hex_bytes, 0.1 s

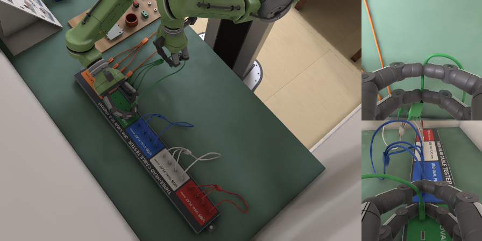R -93 918 373, 59 40 -70, -77 1 -64, 0, tips 18 -4 143, 18 4 143, -18 8 146, -18 -8 146. L 24 891 559, 0 100 0, 65 0 -76, 0, tips 18 8 131, 18 -5 131, -18 -6 131, -18 7 131. Base. Camera 980, 6 93 36, 100 -6 0

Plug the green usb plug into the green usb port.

7FB808803800800800FFB8008008008008008008008008008007F88117F9801803800800800FFF800800800800800800800800800800800800800800800
